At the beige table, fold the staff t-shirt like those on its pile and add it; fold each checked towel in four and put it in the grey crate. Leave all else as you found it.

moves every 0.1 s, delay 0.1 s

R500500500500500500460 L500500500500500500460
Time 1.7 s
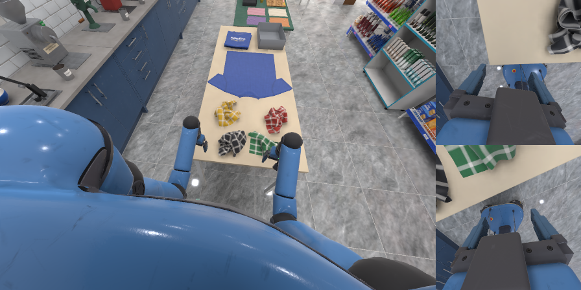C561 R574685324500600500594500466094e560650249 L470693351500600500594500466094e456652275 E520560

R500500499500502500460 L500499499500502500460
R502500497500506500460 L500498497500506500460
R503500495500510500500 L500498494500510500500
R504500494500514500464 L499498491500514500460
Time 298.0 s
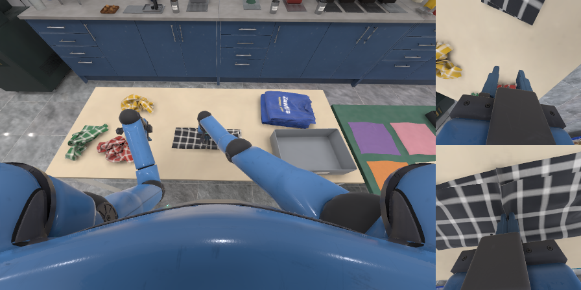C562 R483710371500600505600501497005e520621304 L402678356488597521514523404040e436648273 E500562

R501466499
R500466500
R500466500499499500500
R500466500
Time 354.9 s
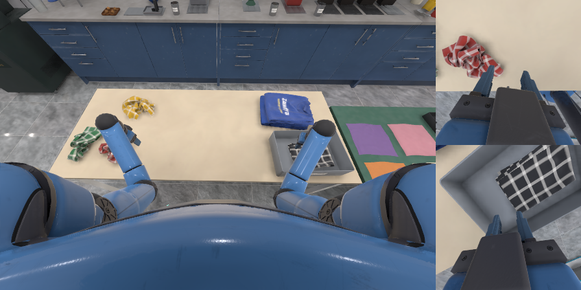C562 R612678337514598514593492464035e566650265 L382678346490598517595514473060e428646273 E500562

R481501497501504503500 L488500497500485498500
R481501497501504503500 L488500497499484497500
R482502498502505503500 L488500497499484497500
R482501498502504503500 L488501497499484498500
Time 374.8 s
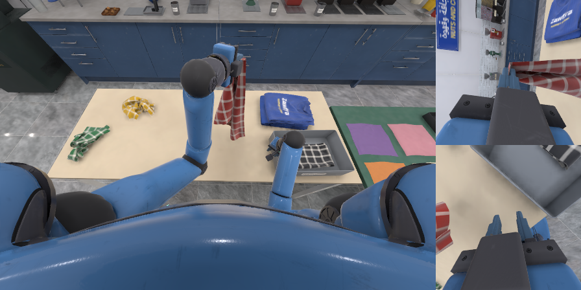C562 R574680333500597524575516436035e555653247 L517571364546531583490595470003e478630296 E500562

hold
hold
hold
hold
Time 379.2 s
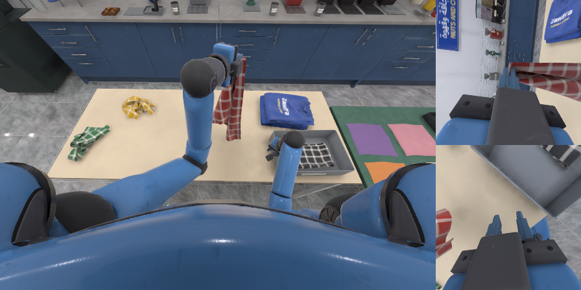C562 R574680333500597524575516436035e555653247 L517571364546531583490595470003e478630296 E500562

hold
hold
hold
hold
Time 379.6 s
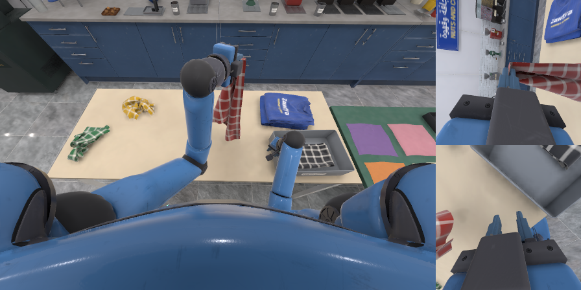C562 R574680333500597524575516436035e555653247 L517571364546531583490595470003e478630296 E500562

hold
hold
hold
hold
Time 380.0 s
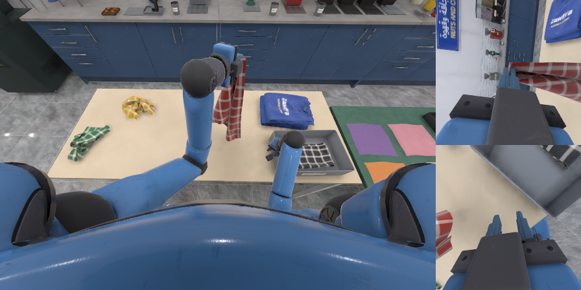C562 R574680333500597524575516436035e555653247 L517571364546531583490595470003e478630296 E500562

hold
hold
hold
hold
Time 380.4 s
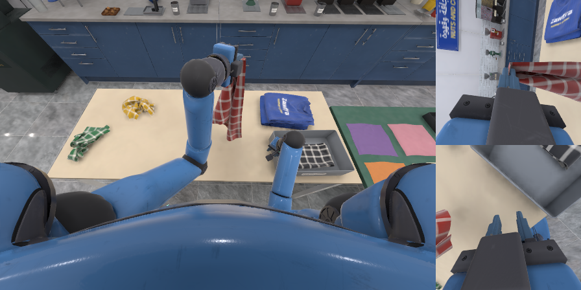C562 R574680333500597524575516436035e555653247 L517571364546531583490595470003e478630296 E500562

hold
hold
hold
R498499502500501503515
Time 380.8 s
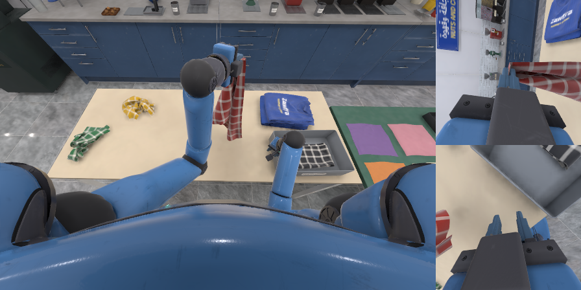C562 R574680333500597524575516436035e555653247 L517571364546531583490595470003e478630296 E500562

R496499503499503506500
R494499505498505510500
R492498506498506513500
R491497507499507514500
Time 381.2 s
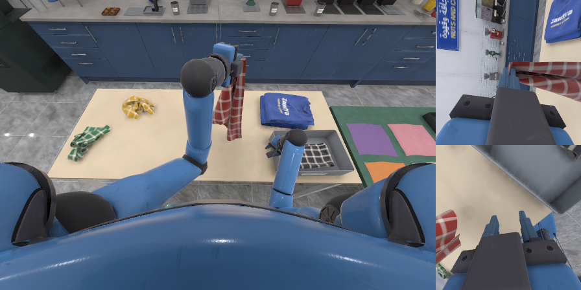C562 R572680335490597523569523432050e556653249 L517571364546531583490595470003e478630296 E500562

R491498506499507514500
R492497506499506514500
R492497506499506514500
R491497507498507514500
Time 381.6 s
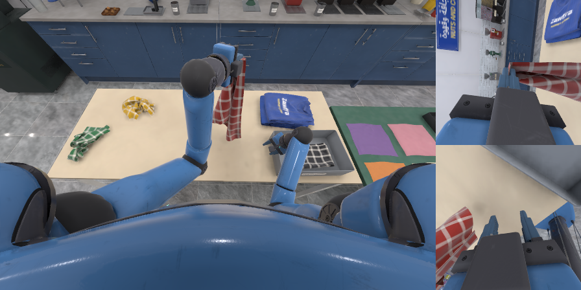C562 R568679338472593523556535425050e558652254 L517571364546531583490595470003e478630296 E500562

R491497507498507514500
R492497507499506515500
R492497507499506514500
R492496507499507514500
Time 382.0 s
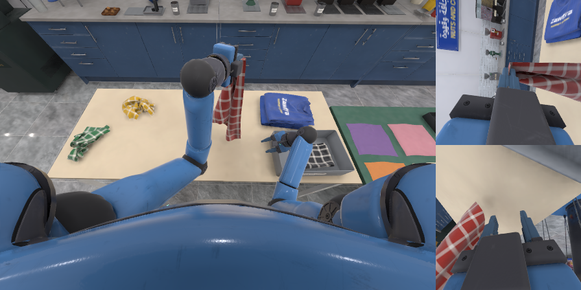C562 R564678341454586524539544419050e560652257 L517571364546531583490595470003e478630296 E500562

R492496507498507514500
R491497507495505513500
R490498506492503512500
R490498506491502512500
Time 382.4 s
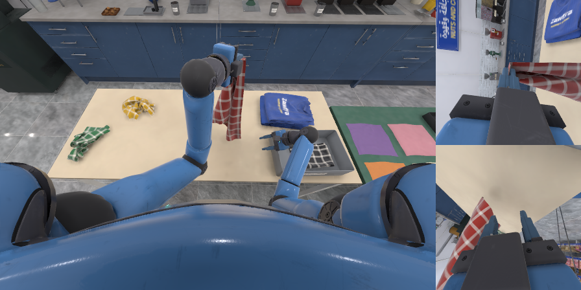C562 R560676344440576524522545413050e562651259 L517571364546531583490595470003e478630296 E500562

R490498506491502513500
R490497506491502513500
R490497506490502512500
R490497506490502512500
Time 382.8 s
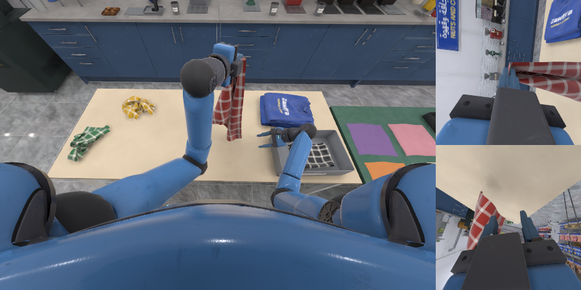C562 R556676347426566516511535407050e564650265 L517571364546531583490595470003e478630296 E500562

R490497506491502512500
R491497506491502512500
R491497506491502512500
R491497506491502512500
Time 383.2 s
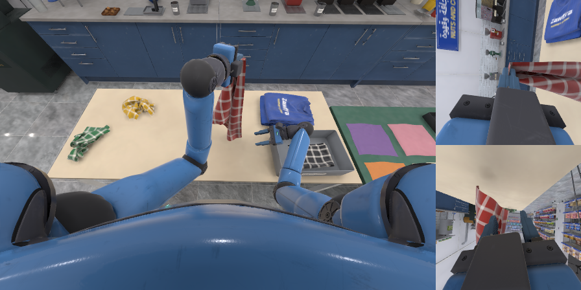C562 R552674350416553509503522402050e567648271 L517571364546531583490595470003e478630296 E500562

R491497507491503512500
R491497507491503512500
R491496506491502512500
R493497505493502510500
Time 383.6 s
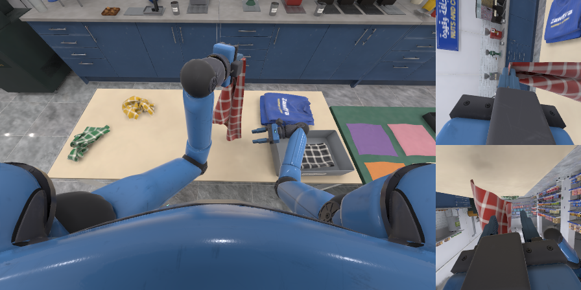C562 R547673353407537506497507400050e569646276 L517571364546531583490595470003e478630296 E500562

R496498504495501506500
R498499502497501503500
hold
hold
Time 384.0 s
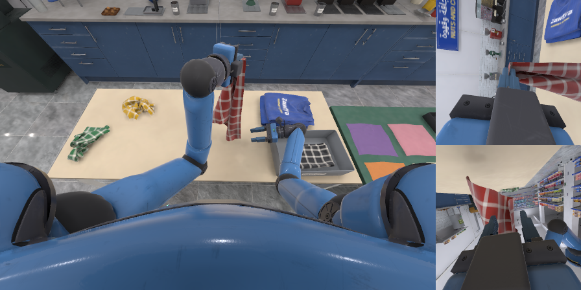C562 R546673354405529505495500400050e570645279 L517571364546531583490595470003e478630296 E500562

hold
R495501500
R489502500
R483503499
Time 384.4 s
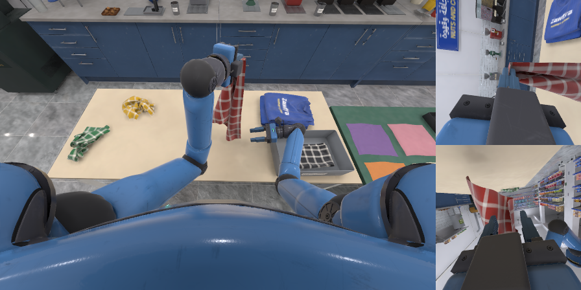C562 R544673354405530505494500400050e569645278 L517571364546531583490595470003e478630296 E500562

R480505499
R478505500
R478504500
R478505500
